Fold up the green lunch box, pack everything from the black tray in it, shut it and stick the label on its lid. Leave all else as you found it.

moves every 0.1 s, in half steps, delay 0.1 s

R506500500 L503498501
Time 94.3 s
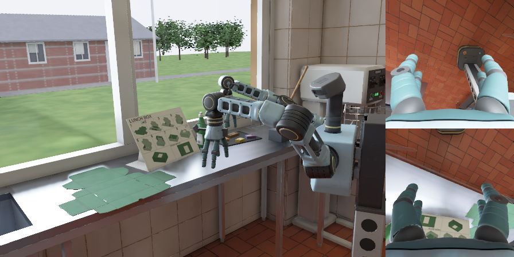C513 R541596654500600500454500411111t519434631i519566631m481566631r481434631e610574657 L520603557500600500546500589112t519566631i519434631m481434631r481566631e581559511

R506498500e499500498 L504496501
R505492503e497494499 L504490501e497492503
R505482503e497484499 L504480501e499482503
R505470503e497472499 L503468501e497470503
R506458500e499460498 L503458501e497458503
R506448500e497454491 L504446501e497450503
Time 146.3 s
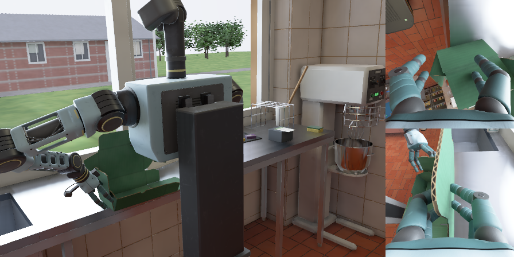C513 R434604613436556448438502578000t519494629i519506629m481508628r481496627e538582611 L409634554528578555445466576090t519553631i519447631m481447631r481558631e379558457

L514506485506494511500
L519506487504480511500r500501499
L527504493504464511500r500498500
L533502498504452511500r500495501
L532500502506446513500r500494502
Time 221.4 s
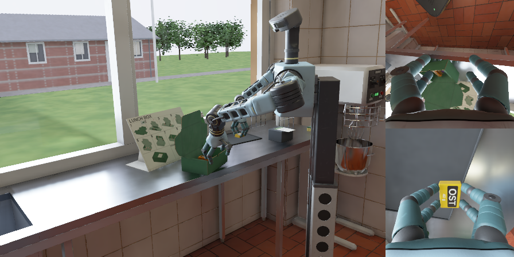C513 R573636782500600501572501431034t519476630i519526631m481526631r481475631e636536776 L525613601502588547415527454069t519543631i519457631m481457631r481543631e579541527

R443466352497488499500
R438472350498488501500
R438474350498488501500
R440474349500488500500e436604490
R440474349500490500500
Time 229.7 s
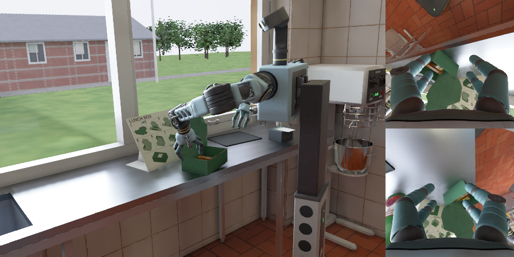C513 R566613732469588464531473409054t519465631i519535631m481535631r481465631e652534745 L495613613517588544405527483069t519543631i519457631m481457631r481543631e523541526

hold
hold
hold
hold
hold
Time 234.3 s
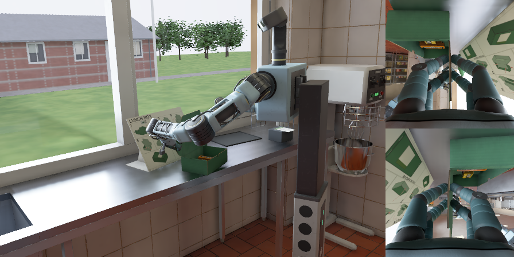C513 R516618719449559438578501437000t518493631i519506631m481507631r481493631e620585735 L480618659535559573410499544000t519507631i519493631m481492631r481507631e509575558

R527500474499576503500t500526484i500463473m500466474r500534474 L535500486503420501500i500518491m500515492
R523500473499578504500i500464473r500533475 L535502491503420501500
R517500473497576505500 L534502495504422501500r500487493
R511500471497574505500i500465474r500532476 L536500501506426500500t500487494i500517492r500488494e536506461
R507500470497570505500e541558425 L536500507508430499500e559558482
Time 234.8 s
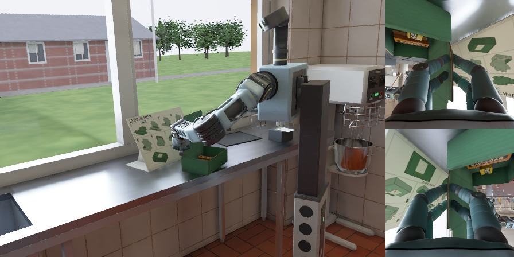C513 R520618714424559473535503406000t518493631i519505631m481507630r481494630e639585732 L486618657490560580401497490000t518507632i519494631m481492631r481506630e516571542

R503498470497572505500 L533500512508428499500e584602506
R501498470497578505500 L530498513508422499500
R497498472498582507500 L524498515509414501500i500518490r500485492
R497498472498584507500 L520498516507412502500
R493498473497584505500 L519498519507410502500
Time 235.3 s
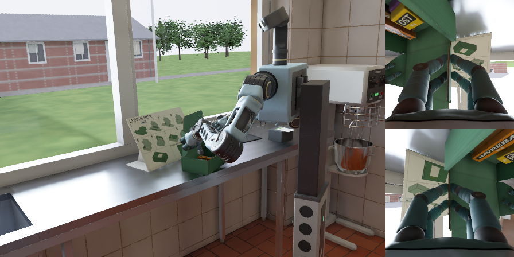C513 R521618709419556515483502401000t518493631i519505631m481506630r481493630e640603704 L491618659451557566419498441000t519507631i519493632m481494630r481508630e535593549

R491498472497584505500 L520498521507412502500
R498504473503574516500 L524502515514422510500
R513512475514556535500 L529512505523440526500
R526522477525532551500 L535522493532464544500i500518491m500516492r500487494
R535530478534512558500 L539532485538484557500e553498468
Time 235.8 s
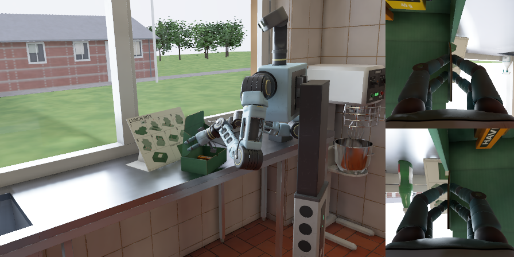C513 R521620706427542554440498420000t518493631i519505631m481507630r481494630e637607675 L494620661419543540457501410000t518507632i519494631m481491631r481505630e556606565

R532534477533500556500 L537536484536498558500i500517492m500517492r500490496
R526536477531494549500 L531536486530504551500
R515528482522492535500 L522528491521506537500
R507516489513494521500 Lm500518491r500490495
R503506495
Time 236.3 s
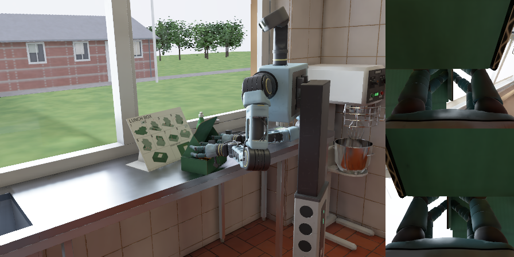C513 R525625702418507557442496418000t518493631i519505631m481506630r481494630e645605676 L499625658411507544456504410000t518507632i519494632m481492631r481506631e559605560

L504502501503502503500
Lr500487493
R501498497501500502500
L502500499
hold
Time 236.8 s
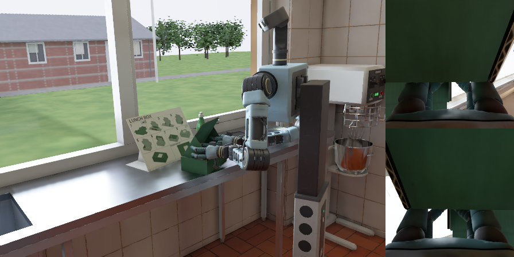C513 R526625702418506557443495418000t518493631i519505631m481506630r481494630e645605677 L499625658411506545455505411000t518507632i519494632m481493630r481507630e559605560

hold
Lt500490496i500513494m500513494r500491496
Lt500497499i500504498m500504498r500497499
Lt500501500i500499500m500499500r500501500
Lt500503500i500497500m500497500r500503500
Lt500505500i500495500m500495500r500505500
Lt500516499i500483499m500483500r500517500
Lt500529497i500473499m500473500r500531499
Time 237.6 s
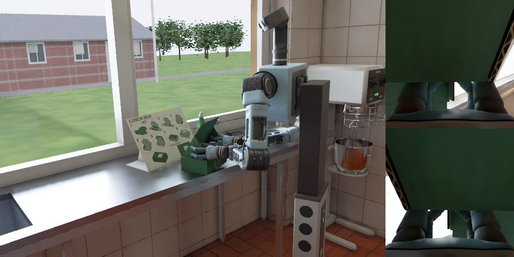C513 R526625702418506557443495418000t518493631i519505631m481507630r481494630e645605677 L500625658411506545455505411011t518515632i519488632m481487631r481514631e559605560

Lt500539496i500465499m500464500r500536499
R502500499 Lt500528499i500471500m500472500r500528500
Lt500513500i500481499
Lt500502501r500507500
hold
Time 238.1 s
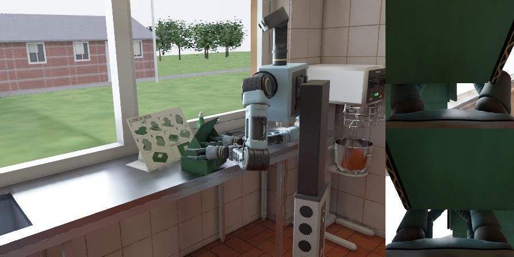C513 R525625702418506557443495418000t518493631i519505631m481507630r481494630e645605677 L499625658411505545455505411082t518551631i519452631m481452631r481549631e559605560

hold
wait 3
L509498495
L548496474
L584494449496506499500
L579494426479524494500
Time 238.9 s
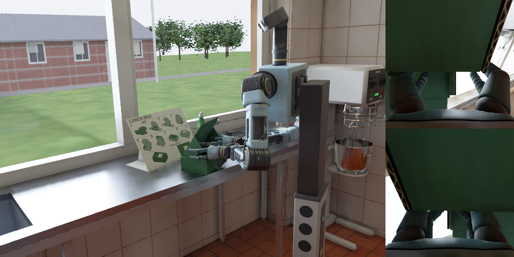C513 R525625702418506557443495418000t518493631i519505631m481507630r481494630e645605677 L505625655411506546454504411083t518550631i519450631m481451631r481550631e561604556

L543494414461546490500
L499494414449562485500
L472492423442572483500
L460488435439574480500
L458482449439574480500
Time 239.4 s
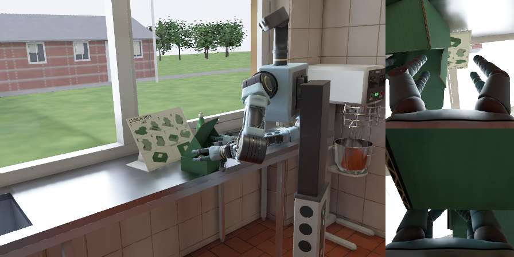C513 R526625702418506557443496418000t518493631i519505631m481507630r481494630e645605678 L507625639437534570423484439084t518550631i519450631m481451631r481550631e543580529

L460472469442564483500
L464462487445554487500
L466454501448546488500
L470448512449544487500
L471442520449544487500
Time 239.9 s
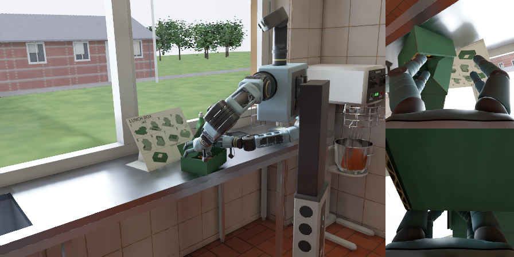C513 R525625702418506557443496418000t518493631i519505631m481507630r481494630e645605677 L499620635470568567405477480084t518550631i519450631m481451631r481550631e523555528

L474436530447548486500
L477426539440556484500
L481410551434562486500e409560633
L494384565435562496500e398538669
L507366578442556509500e400500689
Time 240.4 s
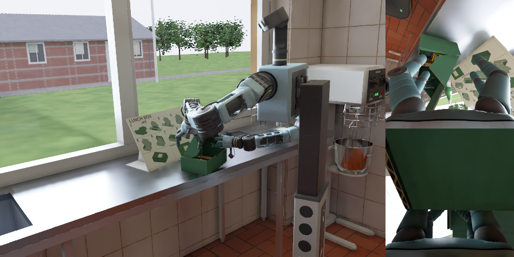C513 R525625702418506557443496418000t518493631i519505631m481507630r481494630e645605677 L494605642497592540404487524084t518550631i519450631m481451631r481550631e509563546

L519362590447546519500e414470699
L530380604457536523500e433438699
L538426622465524522500e456422685
L541470632474512517500e481430673
L541502623483504512500
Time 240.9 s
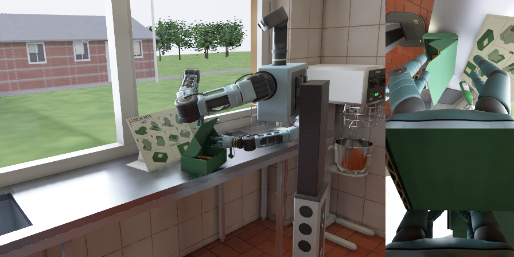C513 R525625702418506557443496418000t518493631i519505631m481507630r481494630e645605677 L499586664492599512414487550084t518550631i519450631m481450631r481550631e496553585

L537518599489500506500
L538534553491500497500
L540548512489500487500
L540558487487500479500
L535566480485500473500
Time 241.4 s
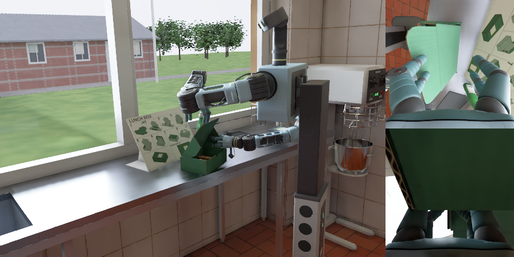C513 R526625702418506557443496418000t518493631i519505631m481507630r481494630e645605677 L507593675496600502414495551083t518550631i519451631m481452631r481550631e498554600

L527572485483500468500
L516578492480498466500m500498500
L508580497480500466500m500497500
L498576501482500472500
L495566504487500479500m500497500
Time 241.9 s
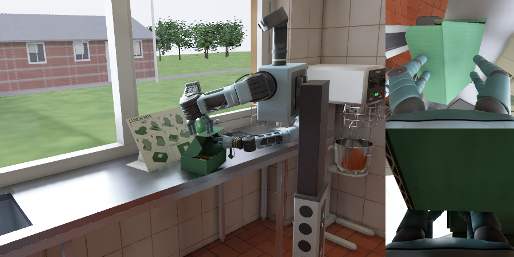C513 R525625702418504557443495418000t518493631i519505631m481506630r481494630e645605678 L510607673520597488417523550084t518550631i519450631m481450631r481550631e501561603

L494550502
L499520498i500501501
L505494496504500505500m500502501
L508478493505500509500
L510474492507500508500i500504501m500504501
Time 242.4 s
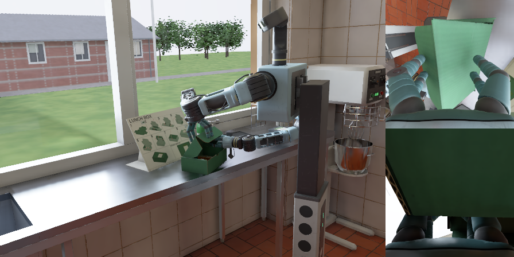C513 R525625702418505557443496418000t518493631i519505631m481506630r481494630e645605678 L510611673523596486418527549086t518550631i519448631m481447631r481550631e502562605

L508480493
Lm500503500
Lm500503500
L499500498501500502500
L499500498
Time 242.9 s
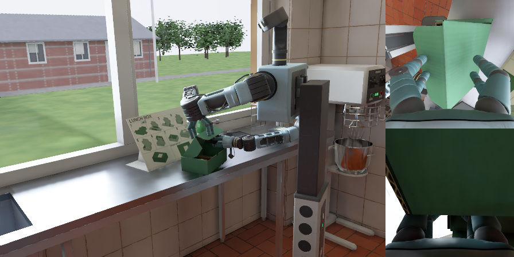C513 R526625702418505557443495418000t518493631i519505631m481506630r481494630e645605678 L511608673521597487417525550083t518550631i519451631m481450631r481550631e502562603

Rt500523486i500468477m500469477r500530479
Rt500511495i500484492m500484492r500515493
Rt500499500i500501500m500501500r500499500
R501498497t500497500i500503500m500503500r500497500
Rt500496500i500505500m500504500r500496500
Rt500488499i500515499m500513500r500487500
Rt500475499i500525500m500526500r500475500
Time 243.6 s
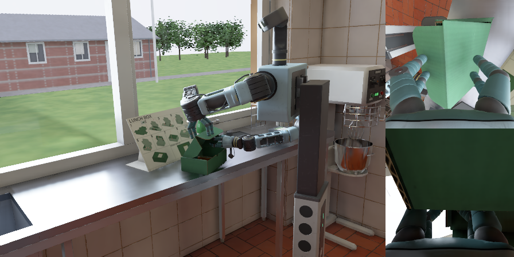C513 R526625702418505557443495418005t518488632i519509631m481510630r481490631e645605678 L510608673521597487417525550083t518550631i519451631m481450631r481550631e502562603

Rt500476499i500523500m500522500
Rt500486500m500515500
Rr500493500 Li500501500
Rt500501500 Li500500499
Rt500501500
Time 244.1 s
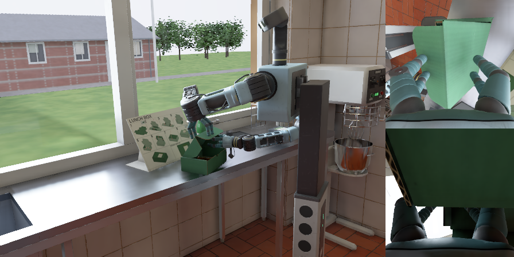C513 R526625702418505557443495418052t518465631i519533631m481533631r481467631e645605678 L510608673521597487417525550083t518550631i519451631m481450631r481550631e502562603

hold
hold
Li500501501
R531498479499498498500
R572494455501494497500
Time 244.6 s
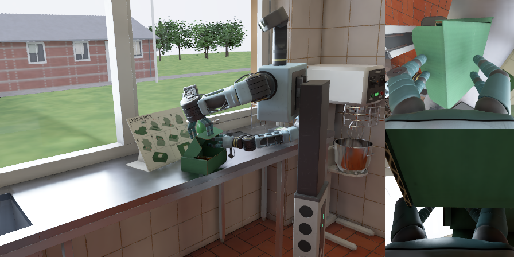C513 R526625702418506557443495418052t518466631i519534631m481534631r481466631e646605677 L510608673521597488417525550084t518550631i519450631m481450631r481550631e502562603

R596496464503476484500 Li500501501
R598498497508456466500 L504500499
R581500534510438453500e612420608 L508506499501498502500
R563498557513428449500e579406682 L515512501501498504500
R541492560513424449500e530384745 L520518502504498505500
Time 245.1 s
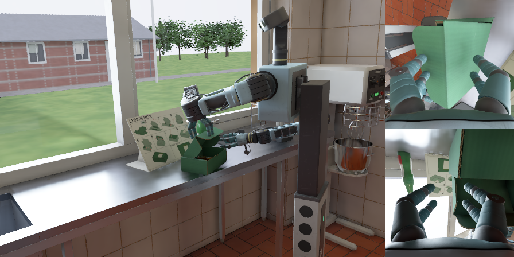C513 R544626702408525531471510405052t518466631i519534631m481534631r481466631e668592693 L511609672521597488416524549084t518550631i519450631m481451631r481550631e502562603

R523492556514422447500e471350777 L522522503504498505500
R504494545513428445500e423336751 L525522504504496505500
R490498535516438446500e403354690 L525522506
R482500529517446450500e405388626 L524520509504498505500i500502500
R477500527518450452500 L527520510
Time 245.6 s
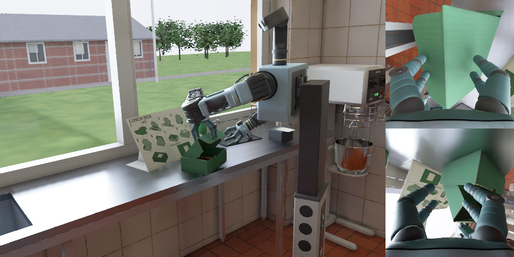C513 R544626709418556490524520405052t518466631i519534631m481534631r481466631e656565738 L516613674518598490415521548084t518550631i519449631m481450631r481550631e503564603

R472498524518450454500 L529520511504500505500
R468498517518446452500 L530520513
R461498509517438448500 L523516511503500503500i500502500
R452498501517430442500
R448500496517428442500 Lr500499500
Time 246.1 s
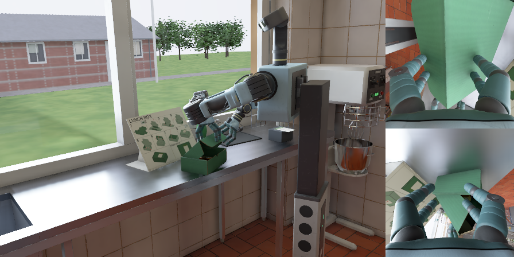C513 R538628713449582474564516425052t518466631i519534631m481534631r481466631e638564746 L520616677515598491415518549084t518551631i519450631m481450631r481551631e504566605

R448504488515432444500 Lt500499500
R455512479514450460500
R467524469509472476500
R480528473504488488500 Lt500499501i500503500r500499500
R491526484
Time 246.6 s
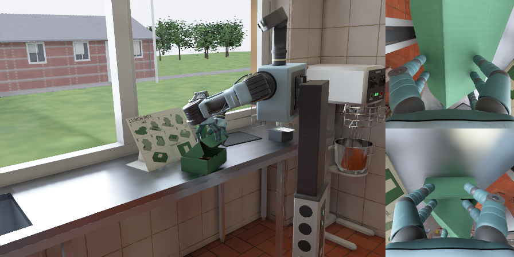C513 R530631710482594470587500450052t518466631i519534631m481534631r481466631e614572743 L520617677515598492415517549084t518550631i519449631m481450631r481550631e504566605

R497522492
R501522497 Li500503500
R501518497 Lr500498500
R501516497502500499500 Lm500503501
Lt501498500
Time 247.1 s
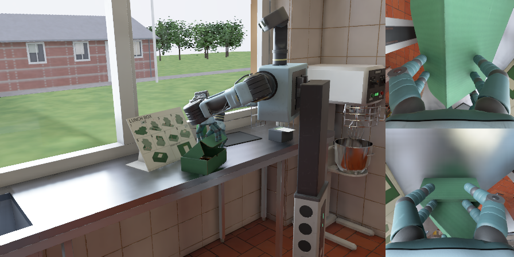C513 R529633709482593469587500451052t518466631i519534631m481534630r481466631e613573742 L521616677515599492414517549084t518551631i519450631m481450631r481550631e504566605

Rm500501501 Lr500498501
L497502499
Lt500498500i500503501
Rm500501502r500499501 L496504499501500502500
L494510502502500506500m500503500
L491516505503500508500
R501516497r500499501 L489520506505500509500
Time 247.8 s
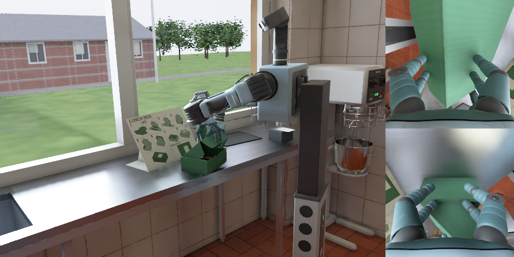C513 R529633709482593469587500451052t518466631i519534631m481533631r481466631e613573742 L520617677513599492414515549083t519549631i519450631m481449631r481549631e504566605

L488520508506500511500r500499500
Rr500499501 L489520506506498511500
L489520506505498509500t499500500
Rm500502501 L489520506504500507500m500504501
L489522506505500509500
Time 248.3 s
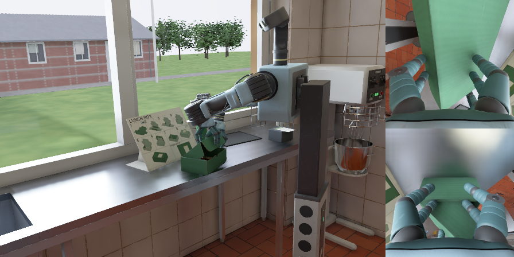C513 R529633709482593469587500451052t518466631i519534631m481533631r481466631e613573742 L518621678507600496413508549083t519549631i519449631m481449631r481549631e505567605

Rm500503501r500499501 L489526506508500512500m500505500
L489526506508500512500r500500499
Lt500501500i500505501
Lr500501500
Rm500503502 Lr500501500
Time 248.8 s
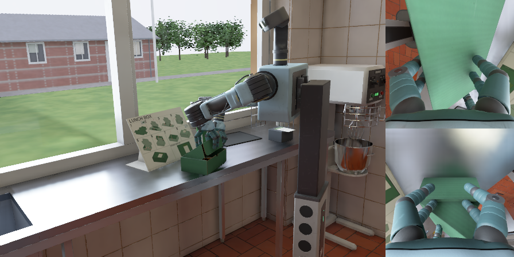C513 R529633709482593469587500451052t518466631i519534631m481533631r481466631e613573742 L517625679501600500413501550083t518549631i519450631m481450631r481549631e505568604

Rm500504502 Lt501501500i500504500r500501500
Li500504500m500504501r500501500
Rr500499501
L496504501501498502500
L496506499501498504500
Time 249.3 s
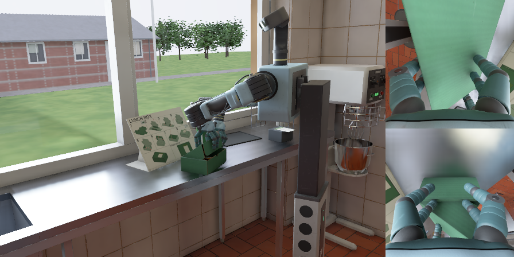C513 R529633709482593469587500451052t518466631i519534631m481533631r481466631e613573742 L517625679500600500413500550083t519550631i519451631m481451631r481550631e505568604

L499510498505498509500t500499500
Rm500505501 L503514495509500514500
L506518494510500518500m500503501
L508520493510500518500r500499501e496500487
L510518492t499499500e497500491
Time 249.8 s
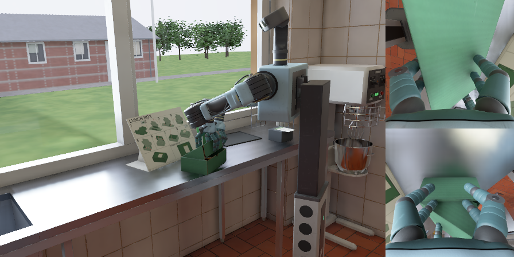C513 R529633709482593469587500451052t518466631i519534631m481534631r481466631e613573742 L518627679491599505414490549083t519551631i519451631m481451631r481551631e504569602

L510516492e500502494
L506512494t499497500i500502500r500497500
L504508494m500502500
Rr500498500 L506506494496500493500t500495501i500505501m500503500r500495501
Rm500505500r500497500 L510502492491500484500t500491502i500510501m500508501r500489502
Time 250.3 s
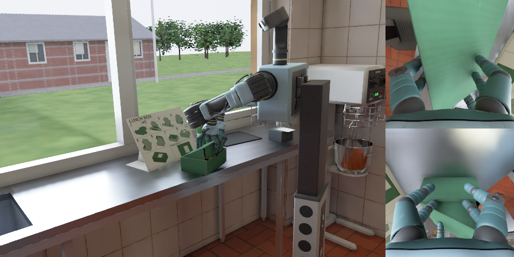C513 R529633709482593469587500451052t518466631i519534631m481534631r481467631e613573742 L519629678488599507414486549086t518554630i519451631m481451632r481554630e504569601

L512504492489500478500
L514508491489500478500t500490501i500508500m500507500
L514512491489500480500i500509500m500507500r500487502
Rm500504501r500496501 L514516491491500484500t500489501i500509500m500508500r500486502
L510520492492500488500t500488501i500511500m500509500r500483501
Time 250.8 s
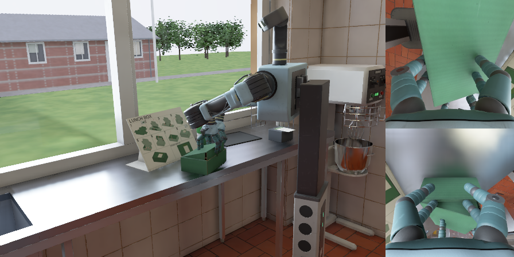C513 R529633709482593469587500451052t518466631i519534631m481534630r481467631e613573742 L521629677499600501413499549082t518553630i519456632m481455632r481554631e505570602

L506524494
L503522495t500491501i500506500m500504500r500488501
Lt500493501i500503500m500502500r500491501
Rm500506502r500497501 L501502496t500494501i500501499m500500499r500493501
L501484496t500496501m500499500r500494501
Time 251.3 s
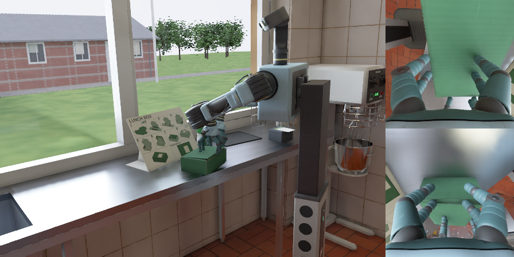C513 R529633709482593469587500451052t518466631i519534631m481533631r481466631e613573742 L521632677500600499413501549074t518548631i519458632m481457632r481550631e506571602

L501478497i500495500m500497500r500496501
L501482497t500503500i500492500m500493500r500502500
hold
hold
Rr500496501
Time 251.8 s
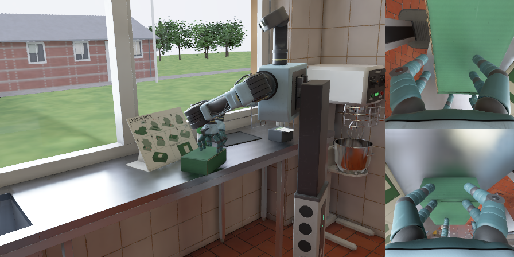C513 R529633709482593469587500451052t518466631i519534631m481534631r481466631e613573742 L522629676503600498413503549082t518550631i519451631m481450632r481549631e505570602

hold
Rt500505500i500495500m500497501r500504501 L493482492502500499500t500495500i500504500m500503500r500496500
Rm500495500r500505500 L481446475504500499500
R508498506506502498500t500505500i500495500 L461426446506500498500t500495500i500504500r500496500
R518458523509502501500t500504500i500496500 L439438411509500495500t500495500i500504500m500503500r500496500
R533430554513502506500m500495500r500505500 L421462383511500494500t500495500i500504500m500503500r500496500
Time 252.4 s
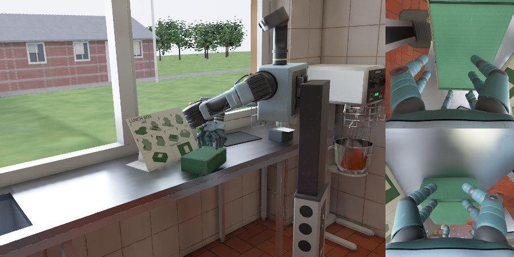C513 R530633710483594470587500450043t518471631i519530631m481531631r481468631e614572743 L518621672503600501413502549074t518545631i519454631m481453632r481546631e501567593

R555428589519504513500t500502500i500495499r500503500 L413478364513502496500t500495500i500505500m500503500r500496500
R574448617525506517500t500507499i500488497m500489498r500511498 L414484360513502496500t500495500i500505500m500503500r500496500
R584464632527506518500t500501500i500500499m500499500r500502500 L417488363513500496500t500495500i500505500m500503500r500496500
R586472640528506520500t500499500i500503500 L423490376513500496500t500495500i500505500m500503500r500496500
R587476642530506520500 L432492396509500497500t500495500i500505500m500504500r500495500
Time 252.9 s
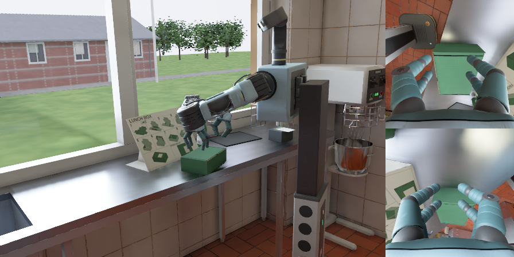C513 R542622731472595484584517449031t518476631i519523630m481524631r481476630e635559748 L500616645507599511413501550060t518537631i519460631m481457632r481541631e501561560

R594482637535508524500i500503501 L447494423508500497500t500495500i500505500r500495500
R605490627544510530500 L470498455t500495500i500505500m500504500r500495500
R618494615549512534500r500499500 Lt500495500i500505500m500504500r500495500
R622498601552512537500e587386450 Lt500495500i500505500m500504500r500495500
R617498586550510536500e572414449 Lt500495500i500505500m500504500r500495500e497496503
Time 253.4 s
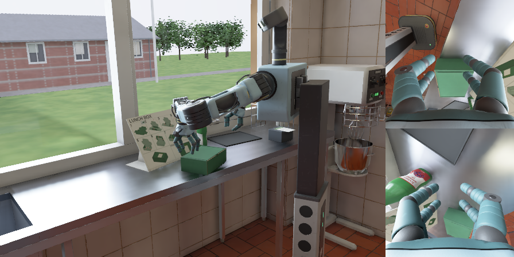C513 R562619759453587514574547452038t518473631i519527631m481527631r481473631e658535742 L492615634509598516413500550046t518530631i519467631m481461632r481534631e505558550

R598500569540506533500e562458452 Lt500495500i500505500m500504500r500495500
R575500547529504524500 Lt500495500i500505500m500505500r500495500
R545502523517502513500 Lt500495500i500506500m500505500r500495500
R522502510 Lt500495500i500506500m500505500r500494500
Lt500495500i500506500m500506500r500494500
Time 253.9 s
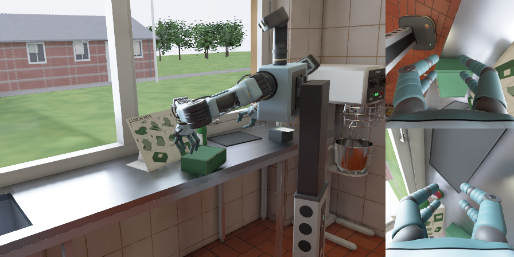C513 R578619772440571535561570463038t518473631i519527631m481527631r481473631e668530735 L492615634509598515413500550032t518522631i519474631m481467632r481528631e504557550

R502500499 Lt500495500i500506500m500506500r500494500
Lt500495500i500506500m500506500r500494500
Lt500495500i500506500m500506500r500494500
Lt500495500i500506500m500507500r500494500
Lt500495500i500506500m500507500r500494500
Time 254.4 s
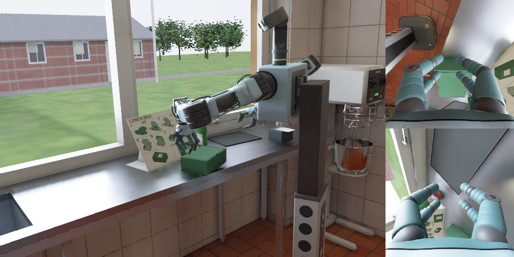C513 R579619772440571536561570463038t518473631i519527631m481527631r481473631e668530735 L492615634509598515413500550016t518515631i519483631m481475632r481519631e504557550

R503498495 L503500495t500495500i500506500m500507500r500494500
Lt500495500i500506500m500507500r500494500
Lt500495500i500506500m500507500r500494500
Lt500495500i500506500m500507500r500494500
Lt500496500i500506500m500507500r500494500
